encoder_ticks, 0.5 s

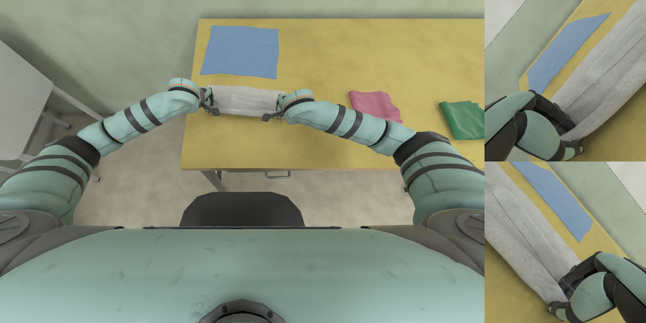R joints 47 45 -57 115 49 -100 106, 486 -137 813, 4 -1 -100, 100 -6 4, 9, tips 13 26 104, 18 49 105, 3 47 105. L joints 46 41 -50 108 48 -88 83, 516 123 814, 4 0 -100, -99 14 -4, 14, tips 12 -24 105, 18 -50 105, 3 -50 105. Torso joints 229. Base. Head 0 63. Camera 124 0 1325, 32 0 -95, 0 -100 0
2586,2559,1403,3359,2606,913,3251,9,13,26,104,18,49,105,3,47,105,2567,2520,1479,3279,2593,1052,2993,14,12,-24,105,18,-50,105,3,-50,105,229,0,0,2048,2047,2765

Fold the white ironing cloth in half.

2587,2558,1403,3351,2604,922,3245,0,13,29,105,18,39,105,3,44,104,2569,2516,1477,3269,2588,1059,2988,0,13,-28,104,18,-41,105,3,-43,105,229,0,0,2048,2047,2764
